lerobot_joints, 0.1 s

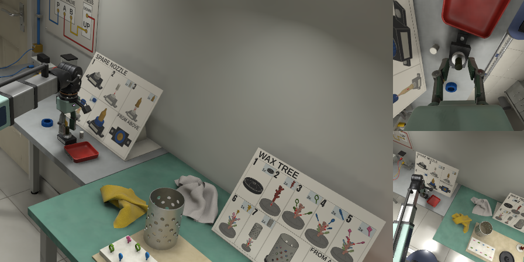R joints -21 91 91 91 0 -91 -83, 649 232 56, 0 0 -100, -97 -24 0, 42. Torso joints 599. Camera -167 -1031 922, 69 55 -47, 68 -71 17
{"j1.pos": -21.1, "j2.pos": 91.3, "j3.pos": 91.1, "j4.pos": 91.1, "j5.pos": 0.1, "j6.pos": -91.2, "j7.pos": -82.8, "grip.pos": 43, "t1.pos": 598.5}

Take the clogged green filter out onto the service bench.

{"j1.pos": -21.1, "j2.pos": 91.4, "j3.pos": 91.0, "j4.pos": 91.0, "j5.pos": 0.1, "j6.pos": -91.2, "j7.pos": -82.8, "grip.pos": 7, "t1.pos": 598.6}
